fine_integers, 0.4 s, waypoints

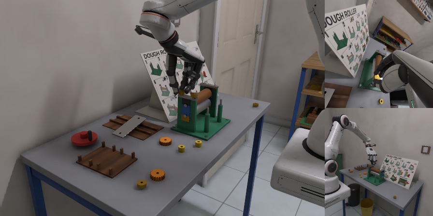R 568 37 170, 1 1 -100, -28 -96 -1, 14, tips 24 49 176, 34 83 177, 9 85 177, -14 61 79, -31 59 72. Base. Camera 51 881 496, 54 -76 -38, -81 -58 1
56768,3747,16984,-31017,4500,-190,1441,2414,4866,17647,3413,8343,17747,861,8530,17746,-1411,6068,7925,-3104,5931,7201,0,0,0

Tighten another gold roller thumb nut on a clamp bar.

56868,3511,16888,-26924,16049,29,0,2770,6302,17234,3201,7709,17558,864,7736,17447,-1426,6040,7950,-3036,5909,7246,1,-5,0
